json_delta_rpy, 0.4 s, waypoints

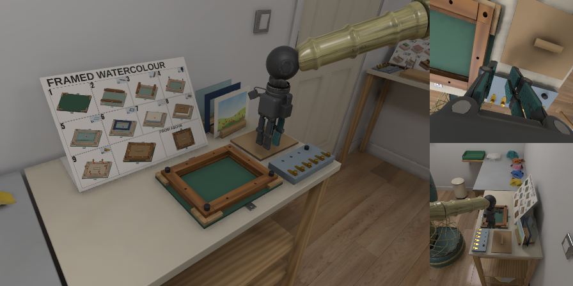R 725 -298 886, 1 1 -100, -4 -100 -1, 28. Camera 289 323 1316, 63 -58 -52, -65 -76 5

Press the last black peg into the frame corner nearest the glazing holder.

{"arm": {"position": {"x": -55.8, "y": -147.6, "z": -14.7}, "rotation": {"roll": -0.2, "pitch": 0.4, "yaw": -0.5}}}
